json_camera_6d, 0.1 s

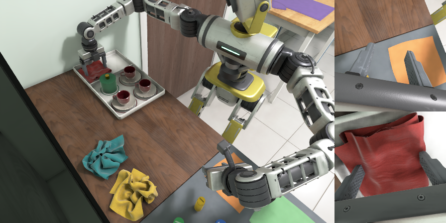R -361 -215 1116, -5 65 76, 74 -49 47, 94. L 142 169 659, -15 4 99, 98 -11 16, 52. Base. Camera 750, 5 -65 -76
{"right": {"position": [-0.361, -0.215, 1.116], "rotation": [-0.675, -0.584, 0.450, 0.736, -0.491, 0.466], "gripper": 0.094}, "left": {"position": [0.142, 0.169, 0.659], "rotation": [-0.114, -0.993, 0.027, 0.982, -0.108, 0.157], "gripper": 0.052}, "base": [0.000, 0.000, 0.000]}

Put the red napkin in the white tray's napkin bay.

{"right": {"position": [-0.361, -0.221, 1.107], "rotation": [-0.676, -0.584, 0.450, 0.735, -0.488, 0.471], "gripper": 0.094}, "left": {"position": [0.142, 0.169, 0.659], "rotation": [-0.114, -0.993, 0.027, 0.982, -0.108, 0.157], "gripper": 0.052}, "base": [0.000, 0.000, 0.000]}
